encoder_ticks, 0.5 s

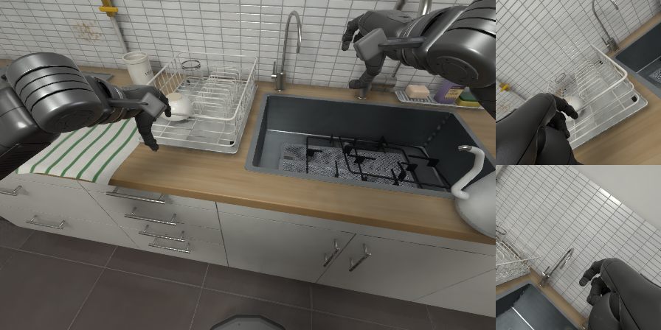R joints 81 51 -47 123 44 -81 51, 523 -194 472, 54 7 -84, 83 11 54, 42, tips 15 7 119, 15 86 120, 6 43 74, -10 40 66, -21 39 59. L joints 72 53 -49 127 50 -88 53, 479 191 353, 24 -3 -97, -96 13 -24, 52, tips 15 -1 125, 15 -93 125, 6 -43 74, -10 -40 66, -22 -39 60. Torso joints 285. Base. Head 0 45. Camera 95 0 654, 67 0 -74, 0 -100 0
2972,2633,1510,3444,2547,1127,2626,42,15,7,119,15,86,120,6,43,74,-10,40,66,-21,39,59,2866,2648,1486,3492,2620,1048,2648,52,15,-1,125,15,-93,125,6,-43,74,-10,-40,66,-22,-39,60,285,0,0,2048,2050,2560

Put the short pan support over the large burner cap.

2973,2632,1509,3443,2546,1127,2626,43,15,7,119,15,86,120,6,44,74,-10,40,66,-21,39,59,2865,2649,1487,3491,2620,1049,2647,52,15,-1,125,15,-92,126,6,-44,74,-10,-40,66,-21,-39,60,285,-45,-97,2033,2050,2560
